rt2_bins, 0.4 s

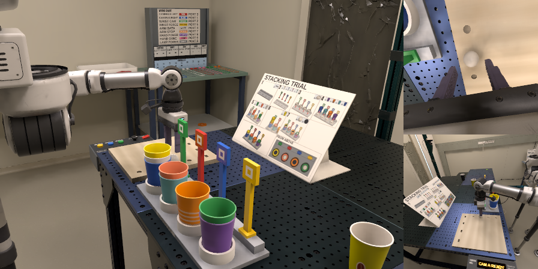R 631 242 83, 0 0 -100, -9 100 0, 52. Base. Camera 214 -676 492, 47 81 -35, 87 -49 1

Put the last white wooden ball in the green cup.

0 128 128 110 128 128 128 133 128 128 128
